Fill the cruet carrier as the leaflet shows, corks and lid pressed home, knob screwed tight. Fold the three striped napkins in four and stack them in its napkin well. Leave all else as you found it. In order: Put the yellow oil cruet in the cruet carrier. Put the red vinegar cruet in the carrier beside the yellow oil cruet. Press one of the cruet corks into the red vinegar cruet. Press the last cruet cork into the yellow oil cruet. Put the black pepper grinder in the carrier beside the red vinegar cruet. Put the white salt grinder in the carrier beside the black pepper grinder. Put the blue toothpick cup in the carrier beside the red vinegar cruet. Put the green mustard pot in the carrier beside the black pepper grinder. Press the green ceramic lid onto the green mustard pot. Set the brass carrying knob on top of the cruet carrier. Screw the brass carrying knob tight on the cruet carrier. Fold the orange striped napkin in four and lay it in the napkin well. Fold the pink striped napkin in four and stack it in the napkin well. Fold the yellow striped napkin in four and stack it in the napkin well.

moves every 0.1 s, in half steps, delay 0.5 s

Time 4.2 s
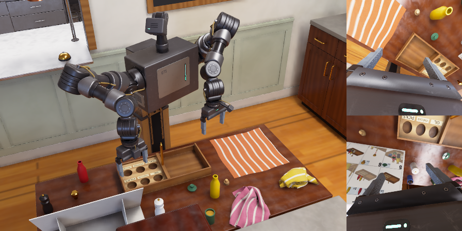C535 R450752523500600500575500566110e399659551 L537751587500600500425500434110e555647642

hold
B500500497
B501500490
B502500479
R497500500 B503500467
B503500456
R494500500 L496500498 B504500448
R496500501 B505500440
B505500433
B505500427
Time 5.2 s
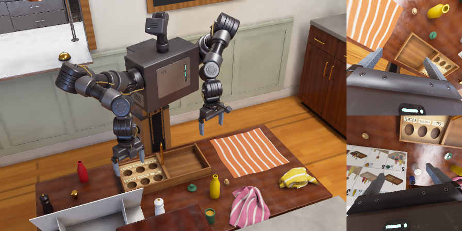C535 R443751524500600500579500562110e393659555 L533751583500600500421500438110e553647637

R498500501 L498498501 B506500423
B507499419
B507499418
B506499418
L500500500 B506499420
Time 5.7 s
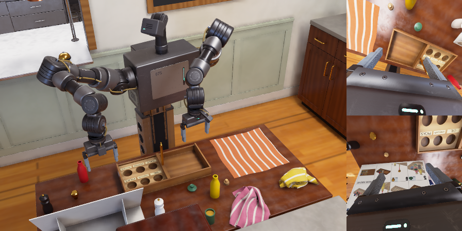C535 R409752532500600500591500542110e368659574 L511751570500600500409500458110e542647618

B506499422
B506499425
B505499432
B505500440
R503498500 B504500448
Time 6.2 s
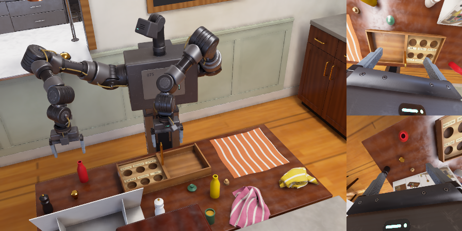C535 R370752554500600500599500514110e343659606 L478751560500600500401500486110e523647597

B503500457
R504498499 B503500465
L503500500 B502500476
R503500497 L504500499 B501500487
R502500496
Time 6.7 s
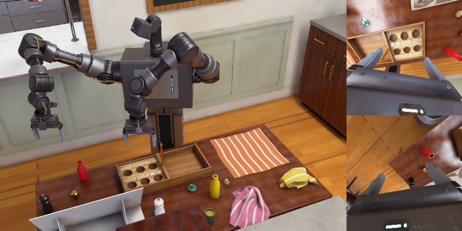C535 R344752580500600500599500490110e330659636 L451751560500600500401500510110e503647584

R503498497
hold
hold
hold
hold
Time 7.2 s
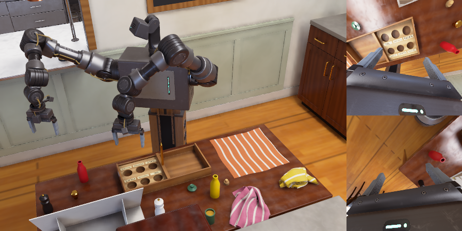C535 R338752589500600500598500482110e328659646 L442751561500600500402500518110e496647581

hold
R498498501
R494496505499502498500
R488496508496504498500
R483494511496504498500e492502528
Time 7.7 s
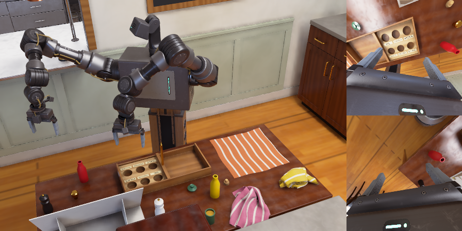C535 R338752589500600500598500482110e328659646 L442751561500600500402500518110e496647581

R482494516495504497500e492502531
R480494517495506497500e491504536
R479494518493508495500e487510543
R477496519492508494500e486514546
R477498522491506492500e485518550
R477500525491506492500e483524554
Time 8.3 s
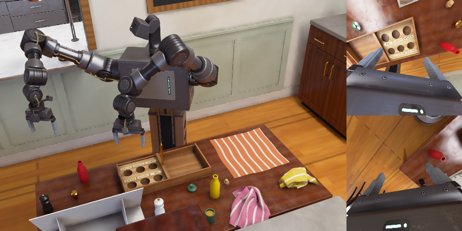C535 R335751590501600498598498480110e327660651 L442751561500600500402500518110e496647581

R479502525491506489500e483530554
R484508524490506488500e481536555
R488512520488506486500e481540555
R491516518488504486500e482546552
R499520514487502485500e482554550
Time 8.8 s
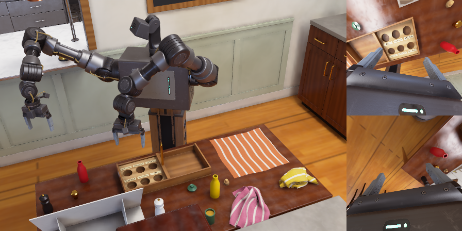C535 R330750595506599491597492475110e323663662 L443751561500600500402500518110e496647581

R505524509486500483500e482562544
R514526501486498483500e481566537
R522528495486496480500e481574527
R530528485486494480500e481576518
R537530479485490479500e484576509
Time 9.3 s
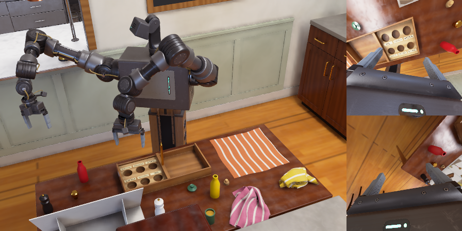C535 R327752600516597481594479472110e319674676 L443751561500600500402500518110e496647581

R545528470483486480500e486576496
R554524462482482481500e489576483
R562518455483480483500e486572475
R571512450484476485500e489568459
R575506447483474486500e491562450
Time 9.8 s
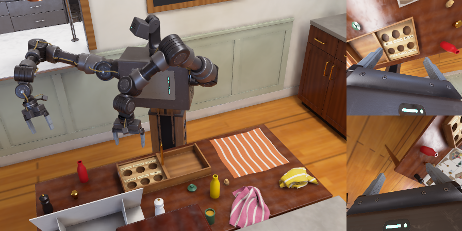C535 R331759599531590470590462479110e315691682 L443751561500600500402500518110e496647581

R578502444482470489500e495558441
R582500446482466491500e498546433
R588500449482460497500e499528422
R593502455481456503500e503514416
R591500459481452508500e507506410
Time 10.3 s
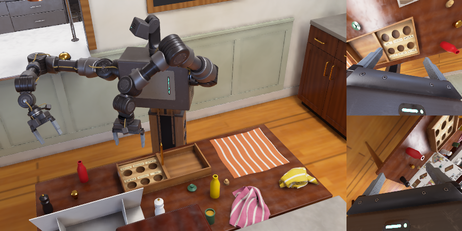C535 R345764589549580465585447500110e312708675 L443751561500600500402500518110e496647581

R586498466482450513500e512494406
R582498473483450514500e516484408
R574496479483450517500e516470410
R565496484483450520500e521456417
R553496489484448524500e524448417
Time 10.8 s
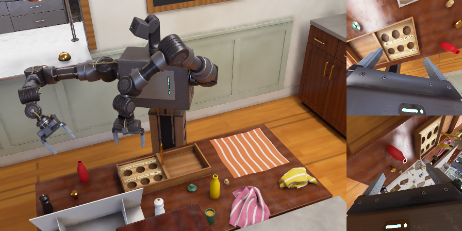C535 R365764577562573472578447534110e312715656 L442751561500600500402500518110e496647581

R544496494485450526500e533440422
R533498498486452527500e534434432
R518496500488454529500e535426442
R506494500489458530500e535426449
R496490501490460532500e538422458
